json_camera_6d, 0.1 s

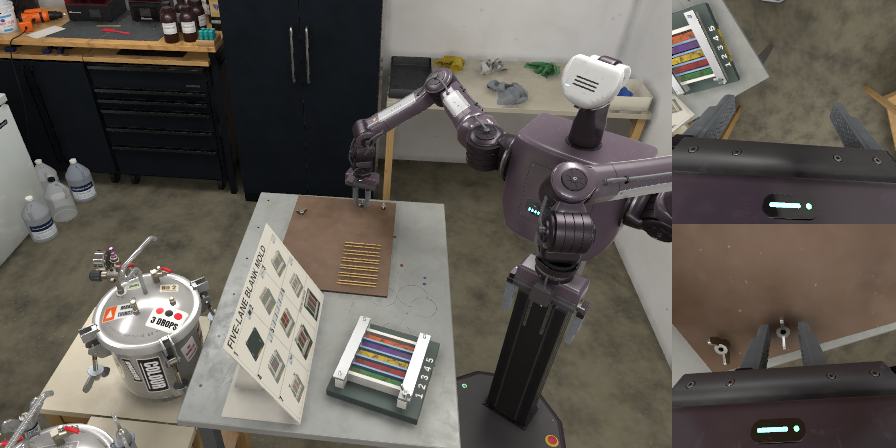R 91 -79 1920, 0 79 62, -92 -24 31, 32. L 374 176 993, 1 78 62, 76 40 -51, 110. Base. Camera 1162, -1 -78 -62
{"right": {"position": [0.091, -0.079, 1.920], "rotation": [-0.390, 0.570, -0.724, -0.921, -0.238, 0.308], "gripper": 0.032}, "left": {"position": [0.374, 0.176, 0.993], "rotation": [0.652, -0.476, 0.590, 0.758, 0.401, -0.514], "gripper": 0.110}, "base": [0.000, 0.000, 0.000]}

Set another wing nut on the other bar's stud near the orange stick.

{"right": {"position": [0.092, -0.077, 1.921], "rotation": [-0.390, 0.570, -0.723, -0.921, -0.239, 0.307], "gripper": 0.032}, "left": {"position": [0.374, 0.176, 0.993], "rotation": [0.652, -0.475, 0.591, 0.758, 0.402, -0.513], "gripper": 0.110}, "base": [0.000, 0.000, 0.000]}
